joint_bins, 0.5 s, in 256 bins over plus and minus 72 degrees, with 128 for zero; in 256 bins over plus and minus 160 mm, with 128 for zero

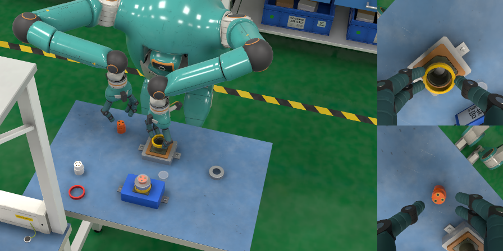R joints 127 61 -84 125 103 -81 -47, 394 -86 878, 0 0 -100, -73 68 0, 46, tips 0 -32 145, 12 31 146, -12 31 146. L joints 144 54 -109 110 -67 66 123, 456 70 870, -1 0 -100, 67 74 0, 43, tips 0 30 145, 12 -30 146, -12 -30 146. Torso joints 363. Base. Camera 1608 408 2263, -66 -14 -74, -25 97 4

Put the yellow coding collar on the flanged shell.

128 128 128 128 128 128 128 94 128 128 128 128 128 128 128 128 128 126 127 127 128 126 126 129 58 128 128 128 128 128 128 128 128 128 128 128 128 128
